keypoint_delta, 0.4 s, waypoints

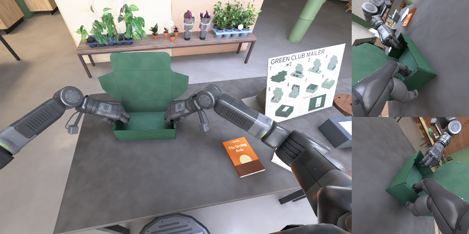R 1 552 436, -4 95 30, -100 -4 -3, 4, tips 14 41 122, 23 60 123, 7 59 124, -10 43 55, -22 41 51. L -245 549 428, 0 95 30, -100 2 -5, 33, tips 15 -23 125, 24 -70 125, 6 -71 126, -9 -40 66, -21 -39 60. Base. Head -10 48. Camera 597, 0 77 64, 100 -1 0

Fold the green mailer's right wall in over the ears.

R498518501499500495508501495t504523490i499494498m499489495r500500501l501499501 L501510499504501497495502496t500500500i499499499m500500500r499499504l499500499 B500500500
